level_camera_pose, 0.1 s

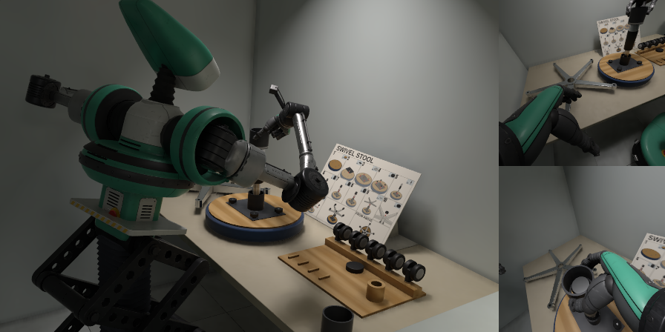R 61 425 1778, -68 67 28, 38 -1 93, 61, tips 15 9 124, 24 84 125, 6 85 125, -10 42 56, -22 42 51. L -421 532 1949, 24 88 -42, -86 0 -50, 96, tips 15 12 123, 21 -106 124, 4 -106 125, -12 -107 122, -28 -104 102. Base. Camera 761, 2 29 96, 100 -5 0
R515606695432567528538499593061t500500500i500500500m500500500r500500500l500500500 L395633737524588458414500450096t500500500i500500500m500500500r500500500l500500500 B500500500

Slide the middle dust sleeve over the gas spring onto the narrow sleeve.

R515613694431567528538499593046t501523497i499488499m500488498l501499501
